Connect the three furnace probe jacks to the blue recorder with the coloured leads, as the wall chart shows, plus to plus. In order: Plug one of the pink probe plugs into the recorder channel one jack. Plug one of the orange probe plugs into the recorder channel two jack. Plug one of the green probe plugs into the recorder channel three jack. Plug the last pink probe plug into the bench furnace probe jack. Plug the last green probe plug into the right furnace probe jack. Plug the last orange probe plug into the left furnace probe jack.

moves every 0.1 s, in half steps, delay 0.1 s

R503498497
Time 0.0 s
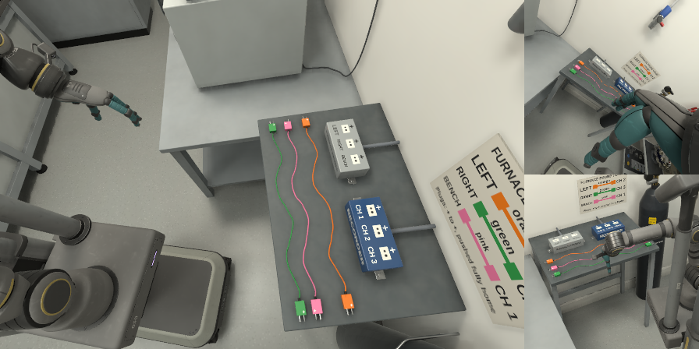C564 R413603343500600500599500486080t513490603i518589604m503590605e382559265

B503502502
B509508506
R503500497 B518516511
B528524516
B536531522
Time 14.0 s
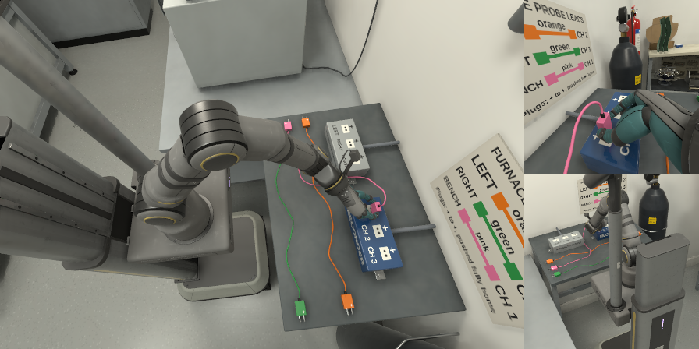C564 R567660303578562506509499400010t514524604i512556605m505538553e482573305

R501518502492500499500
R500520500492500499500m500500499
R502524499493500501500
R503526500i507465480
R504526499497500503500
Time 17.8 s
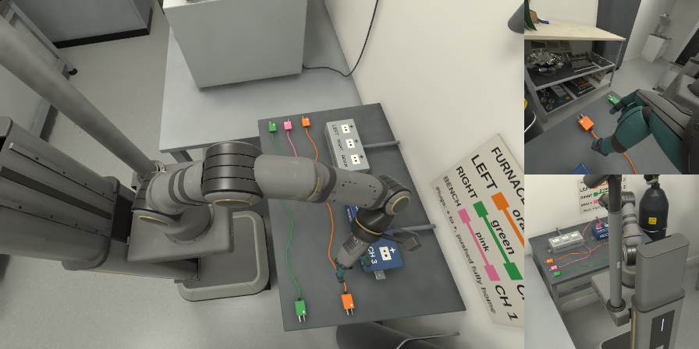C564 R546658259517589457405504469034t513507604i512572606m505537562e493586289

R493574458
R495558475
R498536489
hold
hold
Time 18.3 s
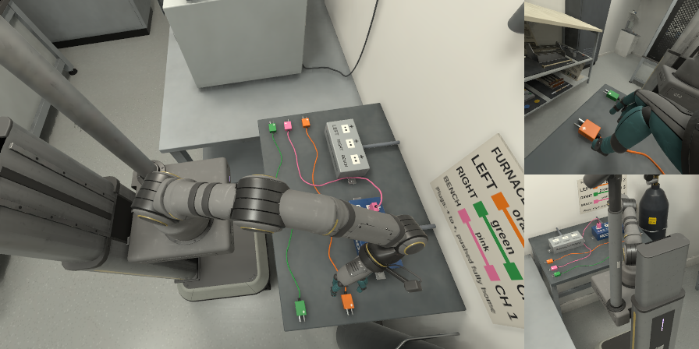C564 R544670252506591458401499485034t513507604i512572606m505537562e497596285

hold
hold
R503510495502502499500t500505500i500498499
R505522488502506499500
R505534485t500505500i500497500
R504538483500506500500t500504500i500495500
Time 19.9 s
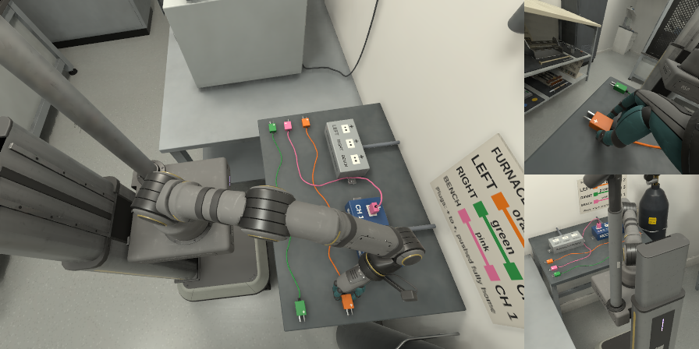C564 R545678249505591458401500489013t513521605i513556606m506537562e499602284

R500492503t500505498i501494498m500500499
R500476506t501510497i502490497m500500497
R496458514503490503500t501509498i502492498
R495446525508476509500t500505499i500496499m500500497
R493446535513458518500t500504499i500497499m500500497
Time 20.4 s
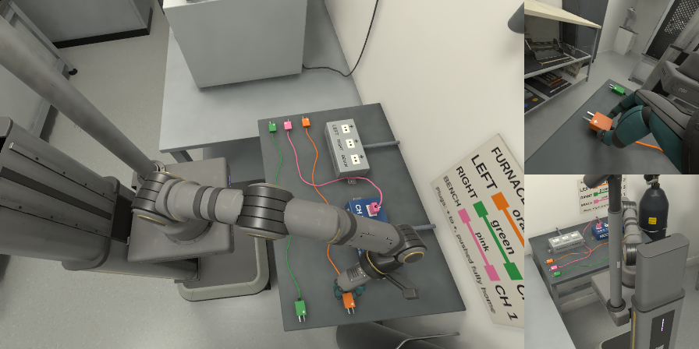C564 R545673251505591460401499485012t513521604i513555605m506537559e498598284

R492454543518442524500
R492464546522430529500t501505499i501495499m500500498
R493470551525422532500t501506499i501494498m500500498
R495476552526418533500t501507499i501492498m500500498
R497480555527416535500t501508499i501492498m500500498
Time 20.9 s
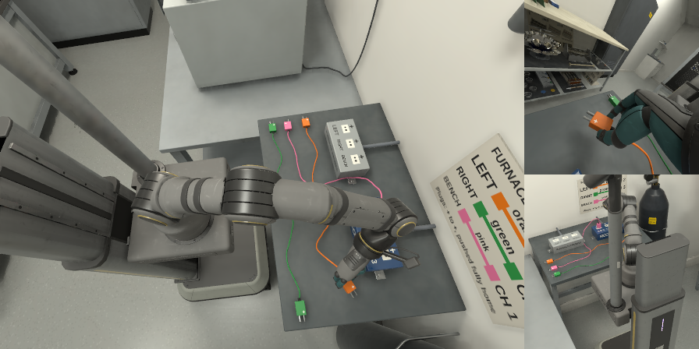C564 R544666259504596474416488447012t513521604i513555605m506537556e494589287

R499484557527416535500t501510498i501491498m500500498
R500486558527416535500m500501498
R501488557527416535500t501511497i501489497
R506492556527416535500
R509494553526420533500
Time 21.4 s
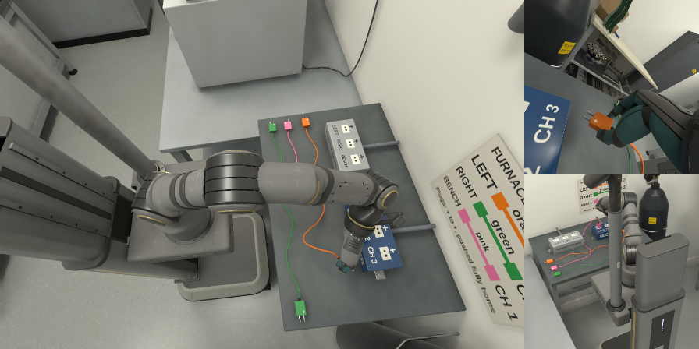C564 R543663272489599492468488406011t513522604i513555605m506538553e488580290

R512496551525426529500
R520498548521440524500t500507498i501492498
R531498545516456518500t500504499i501495499m500500501
R538496536510472502500m500499502
R535488523507486478500
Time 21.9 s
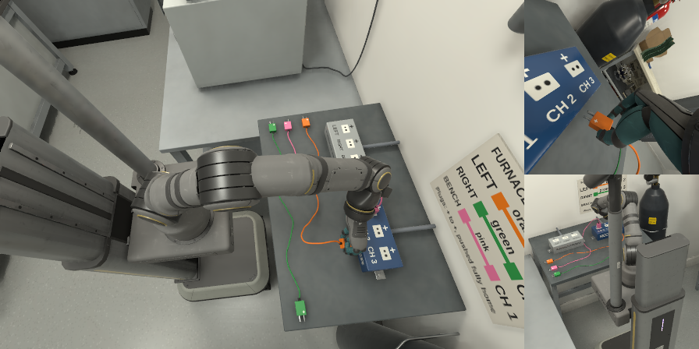C564 R547663282475597497508499400012t513521604i513555605m506538554e488579290

R529482512506494455500
R525478505507498441500
R524482503508500438500
R523488502509500437500
R517490501507500447500
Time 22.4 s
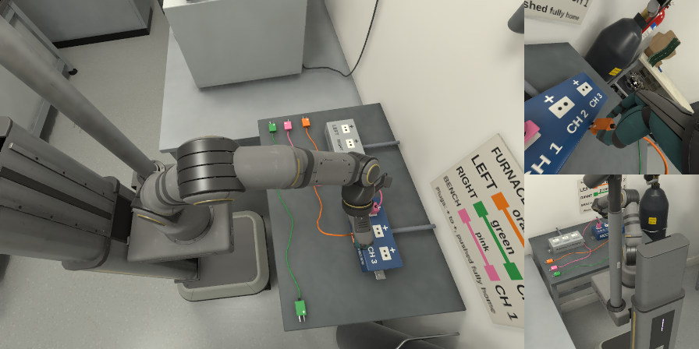C564 R554660283510599501511500401012t513522604i513555605m506537555e480572291

R510486502506500458500
R504478502
R503468500501500492500
R516464500498500513500
R539466503495500534500
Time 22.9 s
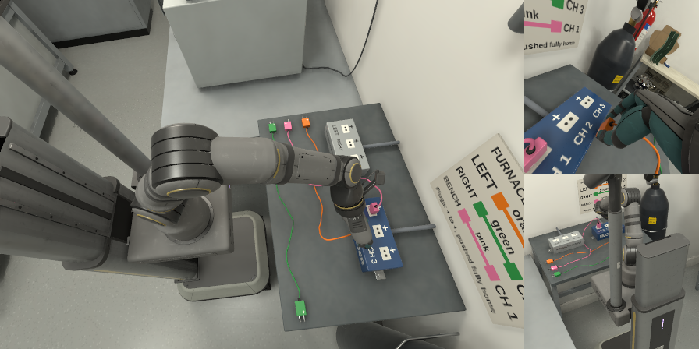C564 R556655284526596503511500401012t513521604i513555605m506537555e475568292

R559478505495500549500
R570488508494500555500
R565498508497500545500t500506499i501494498m500500501
R553502507498500531500t500507499i501492498
R535502504t500509498m500501499
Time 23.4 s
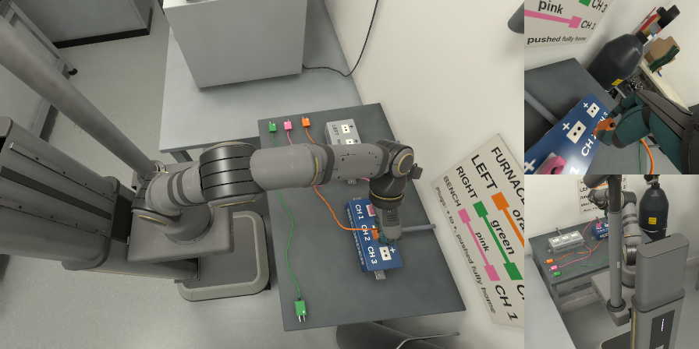C564 R567653285496600500511500401012t513521604i513555605m506537555e490582292

R520502502t500510498i501491498
Rt501511497i502490497m500501498
Rt501507498i501493498
Rt500505499i500495499
Rm500499501
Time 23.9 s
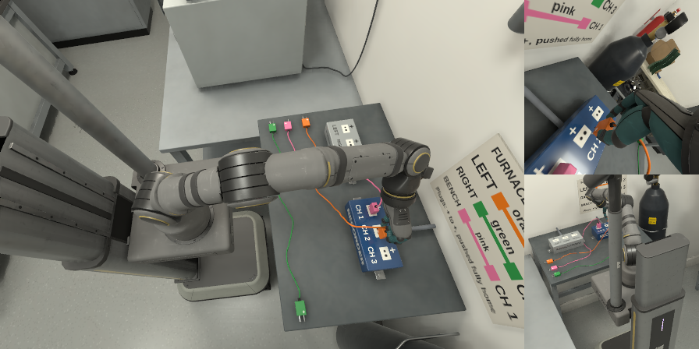C564 R569653285493600500511500401012t513522604i513555605m506538553e493586293

R501498502m500499502
R504500507497502500500
R506502516496506501500
R507508520496506501500
R508512519497506500500
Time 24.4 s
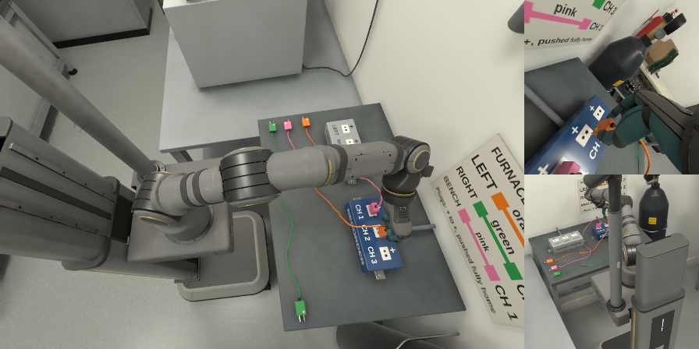C564 R570653287493600498509499400012t513522604i512555605m506537555e494586294

R505514512497504500500
R502514506
R501514502
R500514500
R500514500
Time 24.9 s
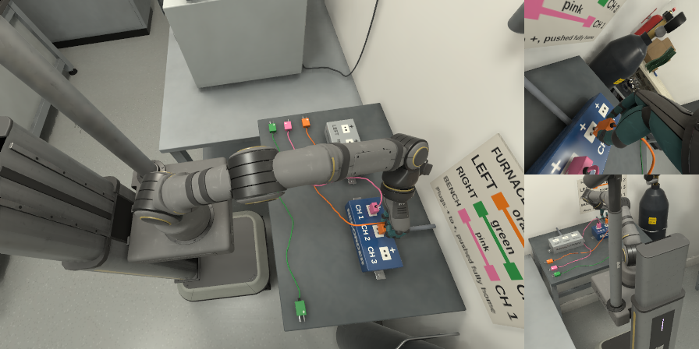C564 R571656289493600497507497400012t513522604i512555605m506537555e496590296

R499512498
hold
R500506497t501506499i501493498
Rt501507499i501492498
Rt501509498i501491498m500500499
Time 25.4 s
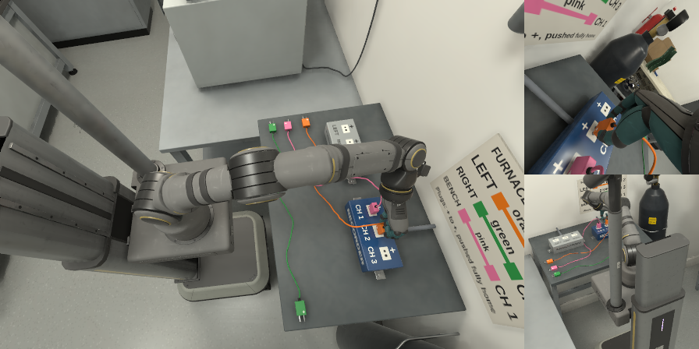C564 R571658288493600497507497400012t512521604i513555605m506537555e496590296

R500504500t501510498i501490498
Rt502511497i502489497m500501498
Rt502512498
Rt501512497
Rt502521493i503480492m500500501
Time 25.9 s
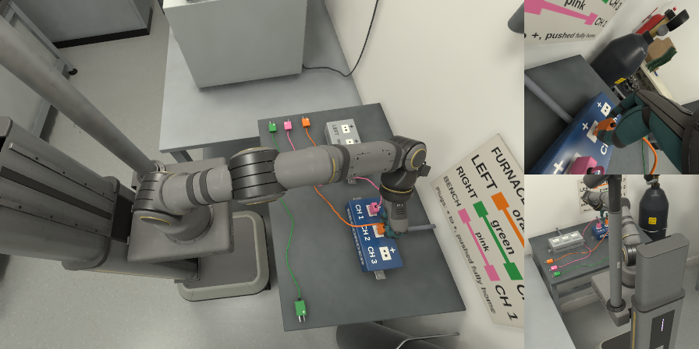C564 R571658289493600497507497400012t512522604i513554605m506538553e496590296

R500508500t504533486i506469484
R500512500t505538481i508465479
R500516500i508465479m500500499
R499520498
R499520498t506538481i508464479
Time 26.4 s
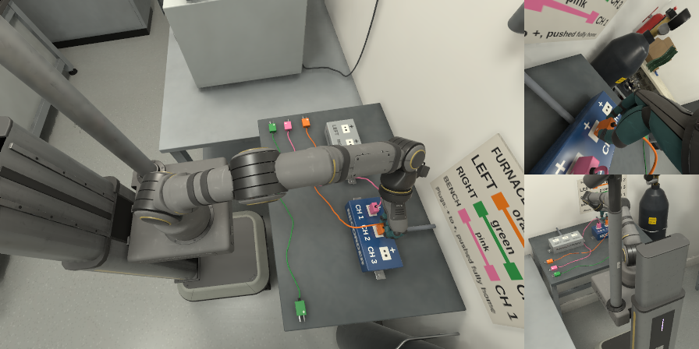C564 R571659289494600497507497400010t512523604i513554605m506538553e496591296

R499524498
R499526498
hold
R500518500
R500514500
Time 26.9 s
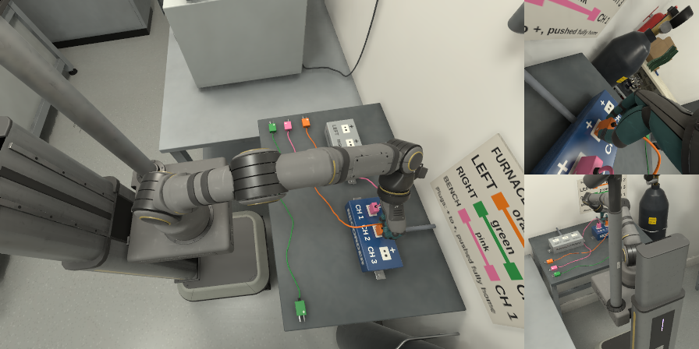C564 R571661289494600497507497400010t512523604i513554605m506538553e497591296

R500508500
R500502500
R500500500
R499498498
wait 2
Rt504533485i506468484
Rt503526490i505475489m500501499
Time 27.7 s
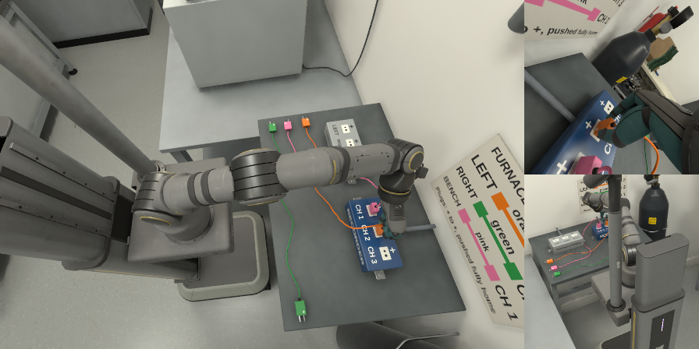C564 R571660289493600497507497400011t512523604i513554605m506538552e497591296

Rt502520494i503480493
Ri503481493
R500502500t502512497i502489497m500499502
R500504500t501497500i501505500m500497505
Rt500486500i500516500m499498509
R499500498t500484500i500518500m499500505
R496480495m499501507
R491456492t500495500i500505500m500501507
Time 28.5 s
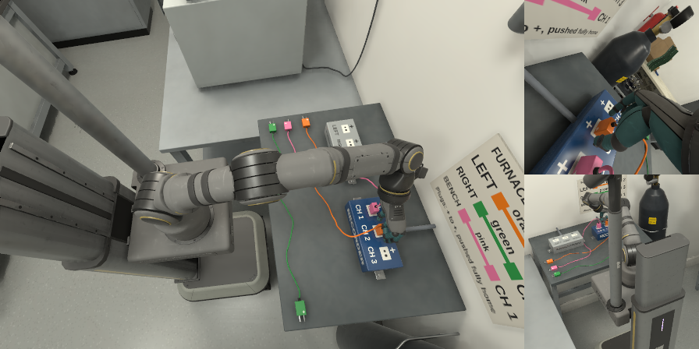C564 R570660289493600497507497400030t512510605i513570606m505536559e497591296

R473432481
R453420467499506498500i500499500m500500502
R426426448495526491500m500500498
R407440435490548485500
R398462430485568479500
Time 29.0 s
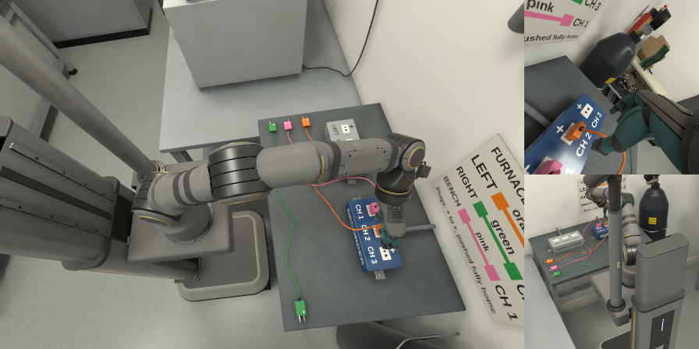C564 R563648283495600496501496400034t512507605i513572606m505537564e490582293

R396482428482582476500
R396500428481588474500
R396512428481590474500
R396522428479590476500
R398530430479590476500
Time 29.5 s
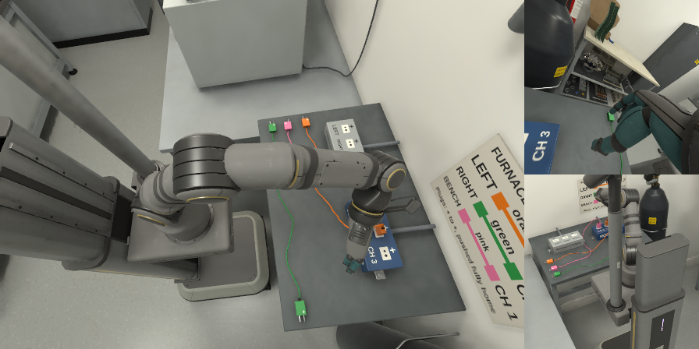C564 R543646269507598484448490415034t512507605i513572606m505537563e480572291

R402540432479590476500
R407548435481590474500
R411558437481588474500
R418566441482582476500
R427576449484566482500
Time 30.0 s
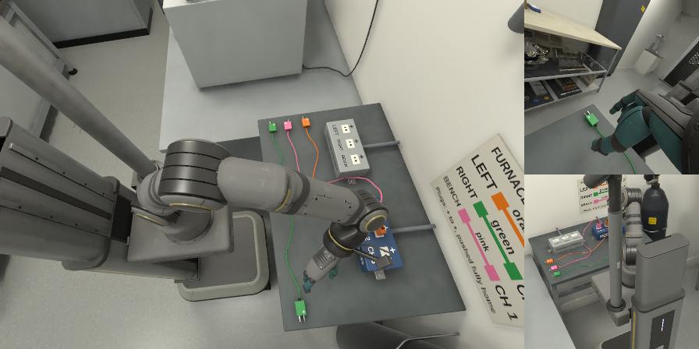C564 R523656254508593464406495466034t512507605i513572606m505537563e478571287

R439580457490546488500
R458576470495526494500
R475564480
R488542492
R495522497
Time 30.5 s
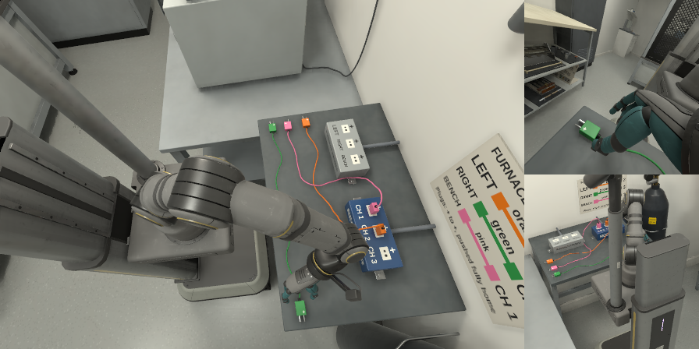C564 R514669248505591458401499487034t512507605i513572606m505537563e481575283

hold
hold
hold
R502512493t500502500i500498500
R504524489500502500500t500504500i500496500
R504534483
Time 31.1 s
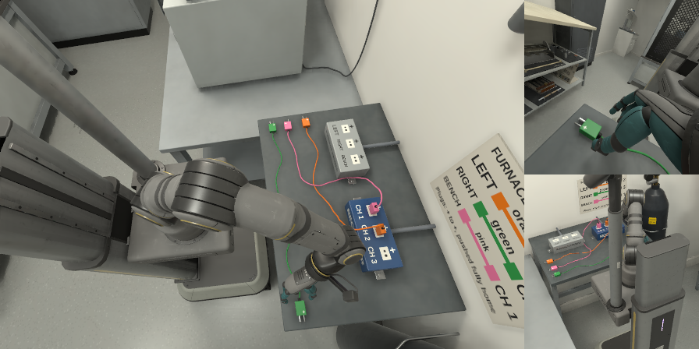C564 R514671248505591458401500487034t512507605i513571606m505537563e482575283

R506538482500504500500t500504500i500496500
R504532486t500504500i500495500
R502524490t500504500i500495500
Rt500504500i500494500
Rt500504500i500494500
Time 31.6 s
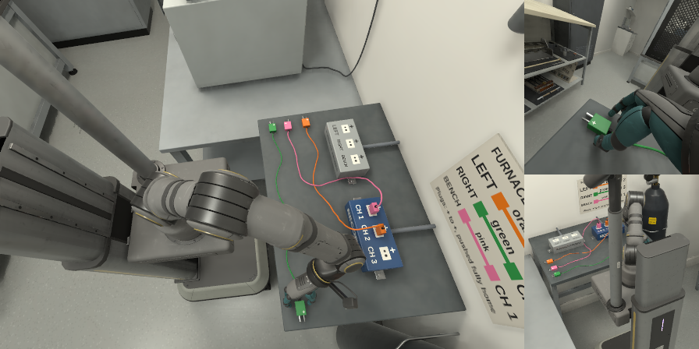C564 R515677245504591458401499489024t513514605i513564606m505537563e485580280

R500502500t500504500i500494500
Rt500505500i500494500
Rt500505500i500494500
Rt500505500i500494500
Rt500506500i500493500
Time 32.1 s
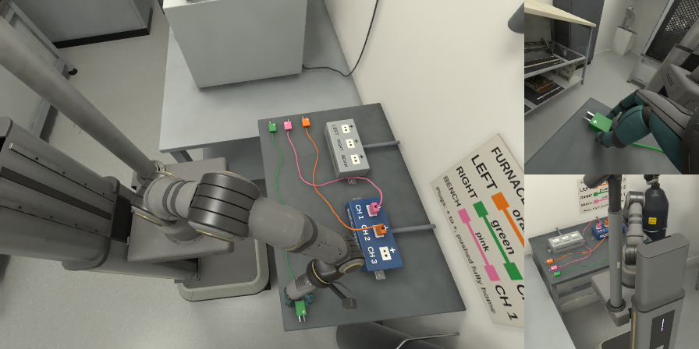C564 R515678245504591458401500489015t513519605i513556606m505537563e485580280

Rt500504499i500495499
R503492500t500508498i501492497m500500498
R505476503t501512496i502488495m500500497
R513458510503490503500t500509498i501492497
R523446517508476509500t500506499i501496499m500500497
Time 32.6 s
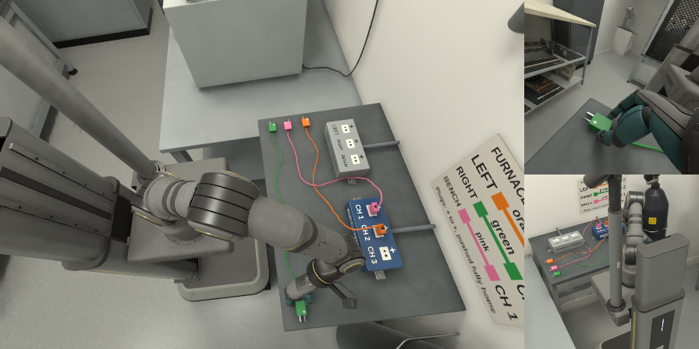C564 R515677245504591458401500489012t513520605i513553605m505537561e485580280

R531446524514458517500
R538454528518440524500m500500497
R543464532522428529500
R547470533525420532500
R550476536526416533500
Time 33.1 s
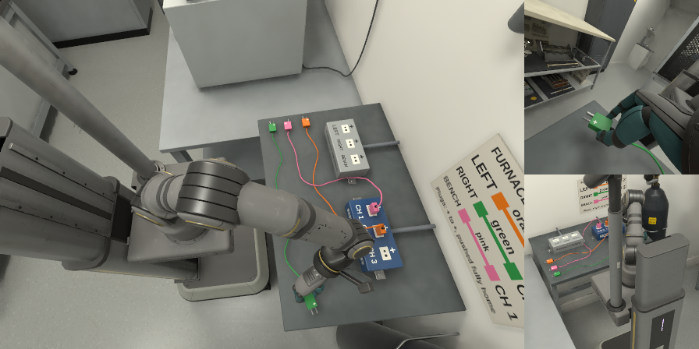C564 R521668250505595468408491461012t513520605i513554606m505537557e482576283

R554480538527416535500
R557484538527414535500
R559486539527414535500
R559490539527414535500
R561492537527416535500
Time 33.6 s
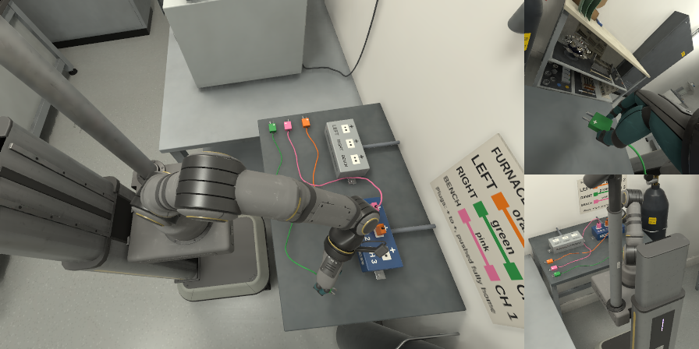C564 R531664258495599486448486416012t513520605i513554606m505537557e482575285

R564494537526420533500
R565496536523426530500
R567498535521438524500
R569498531514456517500t501505499
R562496523510474499500t501506499i500494499
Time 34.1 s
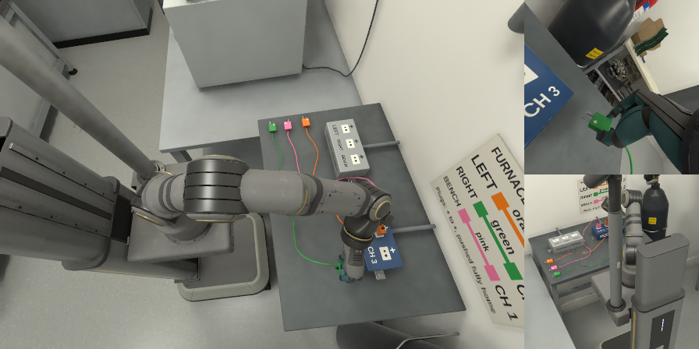C564 R543663265478597496500496400012t513520605i513554606m505537557e484577285

R550488515506488476500t501505499
R536482508506496455500t501506499i501493498m500500499
R527480503507500441500t500505499i501494498
R523484502509500437500i501495498
R523488502508500435500t500506499
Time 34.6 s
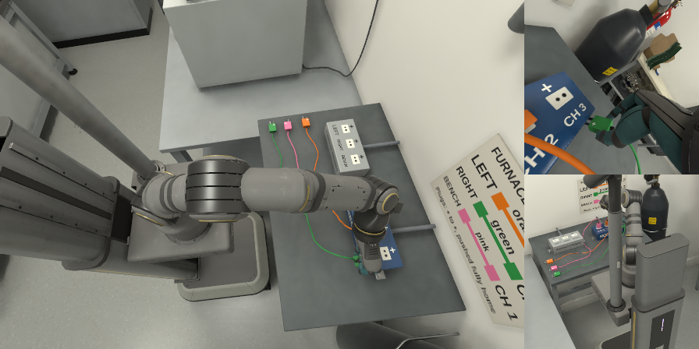C564 R553661269497600499511500401012t513520605i513553605m505537556e481574286

R517488501507500444500
R510486502506500458500
R504478502
R503468500502500493500
R517464501498500513500
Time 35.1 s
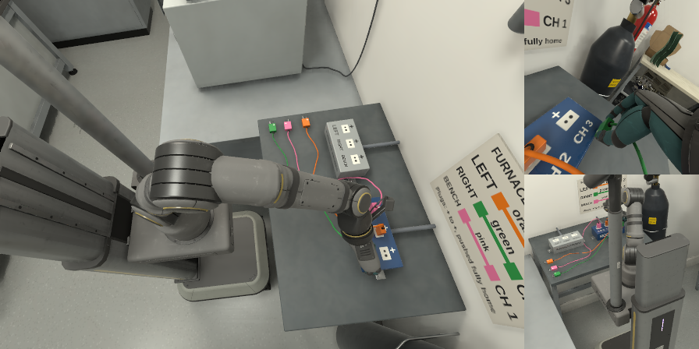C564 R557658269527596503511500401012t513520605i513553605m505537556e475569287

R538468504496500535500
R558478506495500549500
R570488508494500555500
R565496508495500546500
R553502507498500531500t501507498i501493498
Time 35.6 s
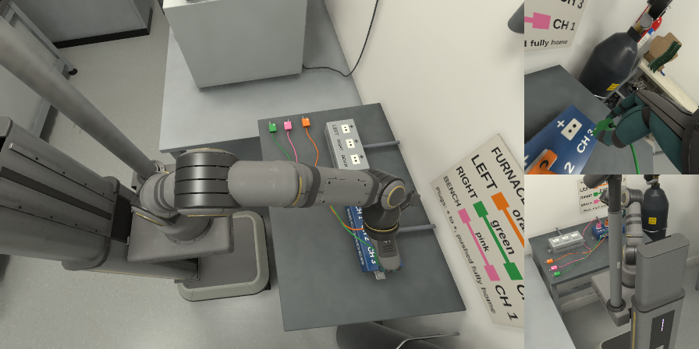C564 R564653270507600501511500401012t513520605i513554605m505537556e483576286

R535502504t501508498i501492498m500500499
R520502502500500506500t501509498i501491498m500501498
Rt501508498i501492498
Rt500505499i500495499
R502498499m500499501
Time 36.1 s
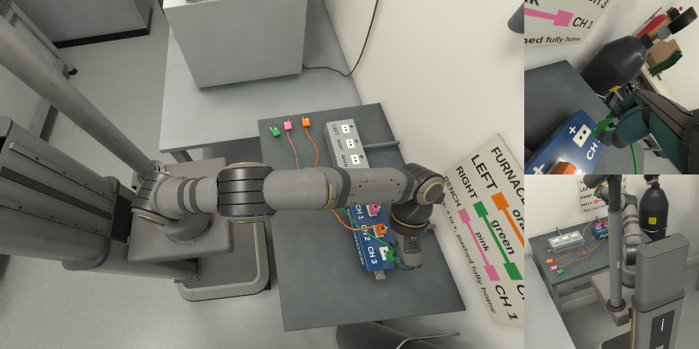C564 R571653271493600500511501401012t513520604i513553605m505538554e493586288

hold
Rm500499502
hold
R500500500
R502500509498498501500
R506502516497496503500
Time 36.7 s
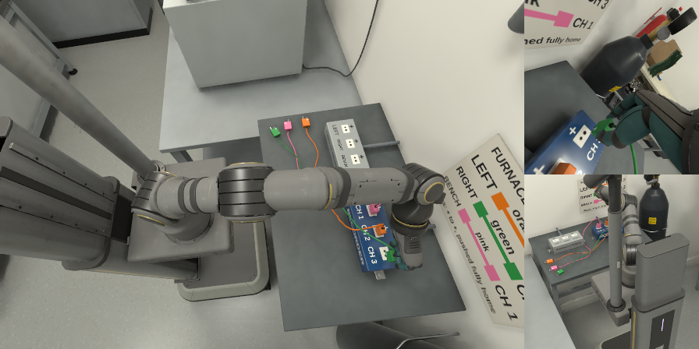C564 R571653271493600499511500401012t513520604i513554605m505537556e493587288

R507506520494496502500
R508510519494496502500
R505514512
R502516506498498501500
R501514502
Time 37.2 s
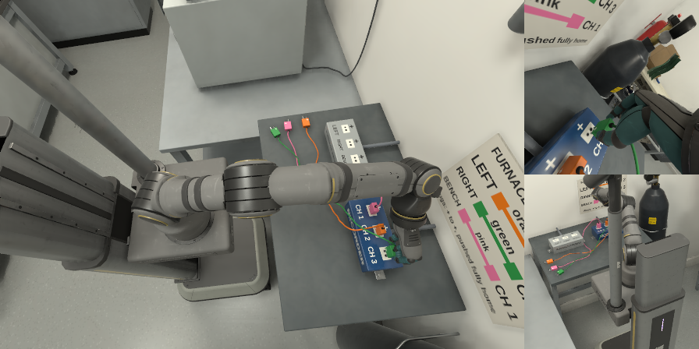C564 R572655274491600496514497401012t513520604i513554605m505537556e495589290

R500514500
R500514500
R500512500
R500510500
hold
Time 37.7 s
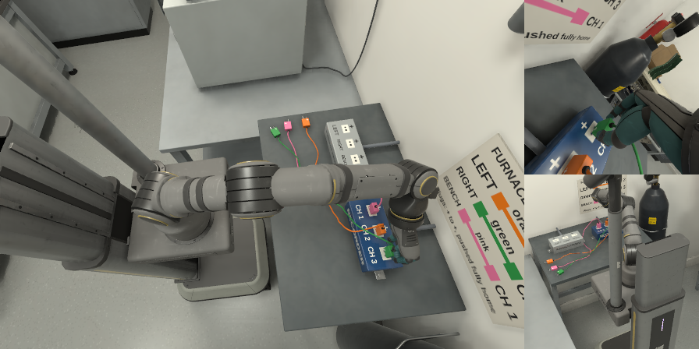C564 R572657274491600496514497401012t513520604i513554605m505537556e495589290

Rt500506499i501493498
Rt500507499i501492498
Rt500508499i501491498m500501499
Rt500510498i501490497m500501498
Rt501519494i503482493m500501499
R499506498t503532487i506470485
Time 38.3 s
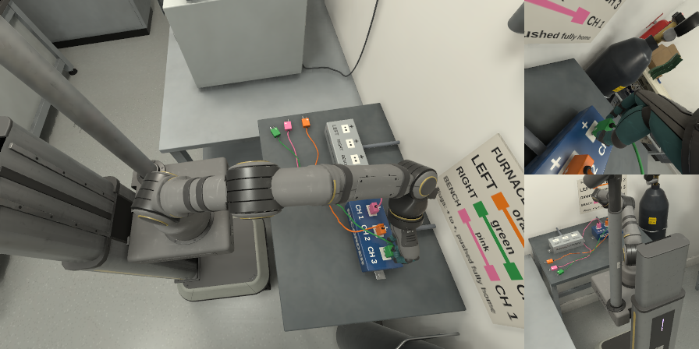C564 R572658274492600496514497401012t513520605i513553605m505537554e495590290

R500510500t505539481i508464478
R500516500m500500499
R500520500
R499522498i508464478
R499522498t504538481i508463478m500500499
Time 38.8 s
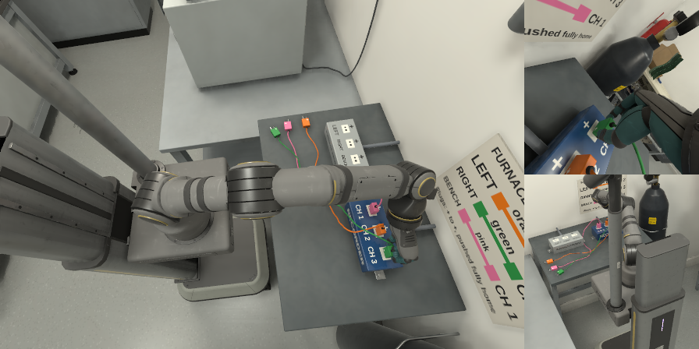C564 R572659274492600496514497401010t513522604i513553605m505538554e495590290

R499524498
R499524498
hold
R500512500
R500506500
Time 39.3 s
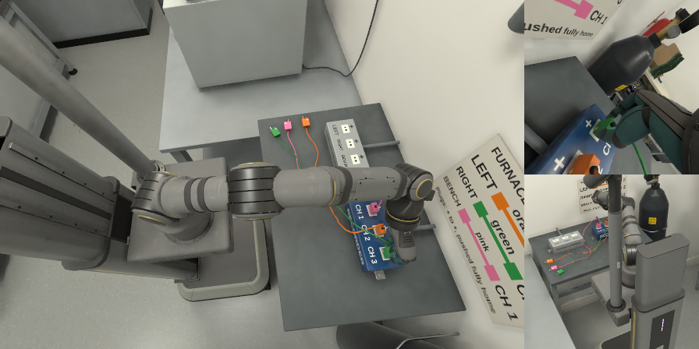C564 R572660274492600496514497401010t513523604i513553605m505538553e496591290

R500502500
R500498500
R500496500
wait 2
Rt504533486i507467483m500500499
Rt503526491i505473489m500501498
Rt502520494i504479492
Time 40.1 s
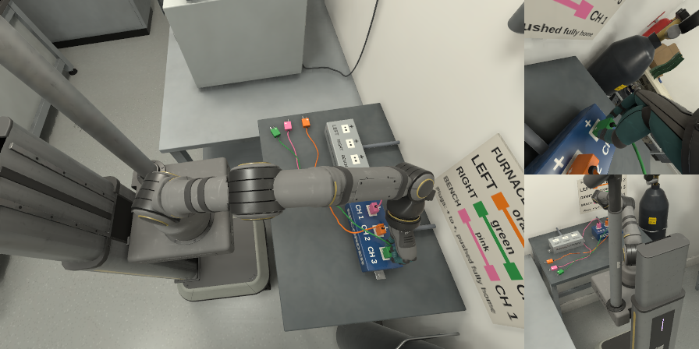C564 R572660274491600496514498401010t513523604i513553605m505538553e496590290

R500496500i504478492m500500499
Rm500499501
Rt501525492i500474489
Rt501529489i499471486
Rt501533486i501468483
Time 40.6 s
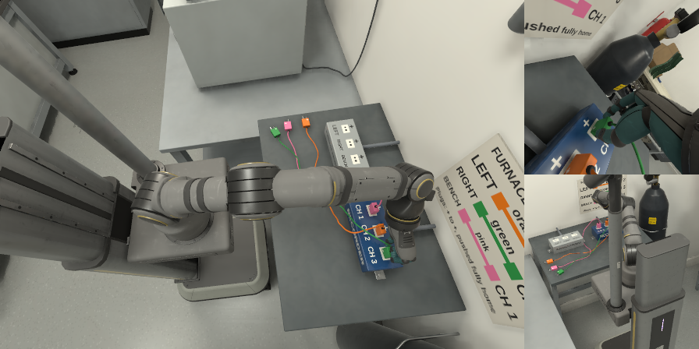C564 R572660274491600496513498401011t514522605i515553606m505538552e495590290

Rt503536484i506464480
R500498500t504537483i507464479
R500500500t503527489i505473487m500500502
R500502500t501508497i501494497m500499506
Rt500493499i500510499m500498507
R500496500t500491500i500513499m500500508
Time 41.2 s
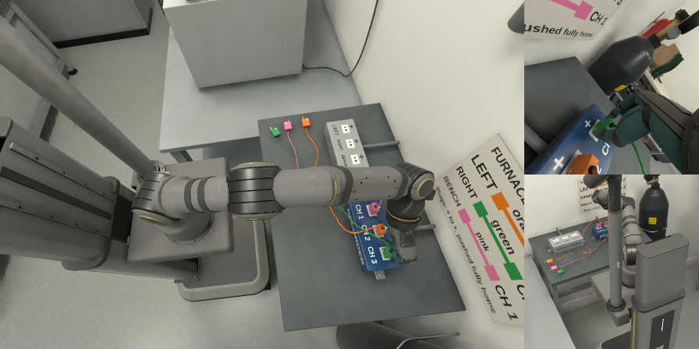C564 R572660274491600496514498401011t513522605i513554606m505537554e496590290

R497476505t500490500i500513499m500500506
R489454515t500494500i500506500m500501506
R476436539t500499500i500501500m500500502
R459430566501504502500
R444436598503514503500i500499500m500500499
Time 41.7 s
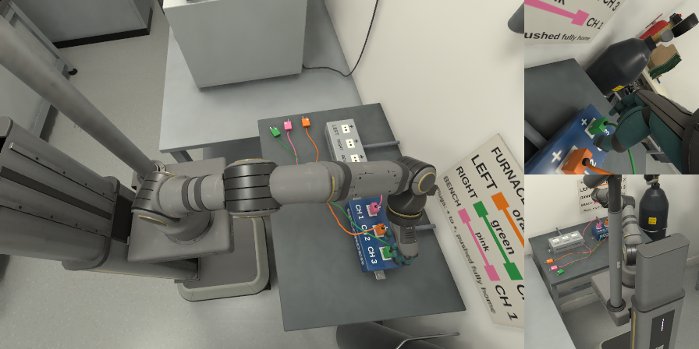C564 R570653277492600496514498401026t513513604i513566605m505536564e492585291

R433446621505528506500
R424462639508546509500
R419474646510560512500
R418486650512570514500
R418496650513576515500
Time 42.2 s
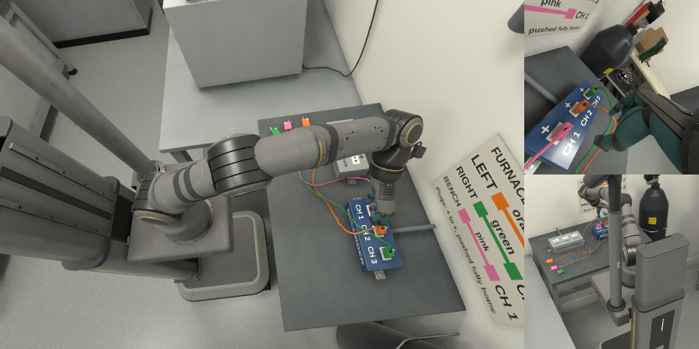C564 R557644302488599503489502401025t513513604i513566605m505537563e491582300

R416506651513578515500
R416512651512578516500
R416518651512578516500
R418522650514578517500
R416528648514578517500e517528504
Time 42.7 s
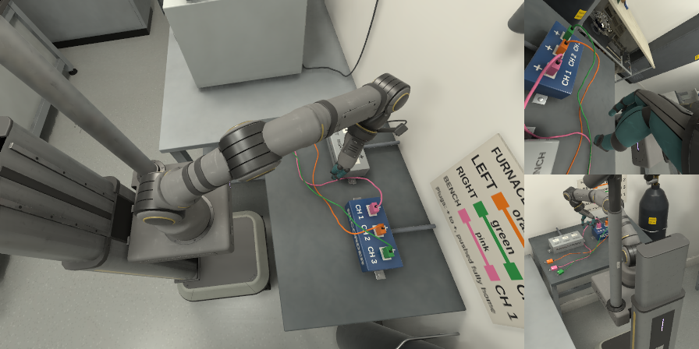C564 R541646332485597519441507419025t513513604i513566605m505537563e494587308

R418534647514580517500e521532485
R418540647514582517500e527542467
R419544646514584517500e527546458
R421552642516582515500e527550458
R425556633515576514500e528558462
